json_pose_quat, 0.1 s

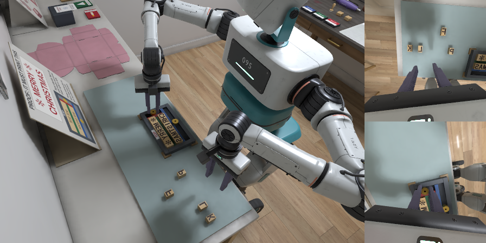R 411 -178 846, 0 0 -100, -94 33 0, 24. L 375 233 911, 0 0 -100, 27 -96 0, 51. Base. Camera 692 503 1626, -35 -56 -75, -88 47 7
{"right": {"position": [0.411, -0.178, 0.846], "rotation": [0.001, -0.577, 0.817, 0.002], "gripper": 0.024}, "left": {"position": [0.375, 0.233, 0.911], "rotation": [0.001, 0.991, 0.134, -0.002], "gripper": 0.051}, "base": [0.000, 0.000, 0.000]}

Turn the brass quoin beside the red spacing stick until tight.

{"right": {"position": [0.409, -0.177, 0.846], "rotation": [0.001, -0.430, 0.903, 0.001], "gripper": 0.039}}
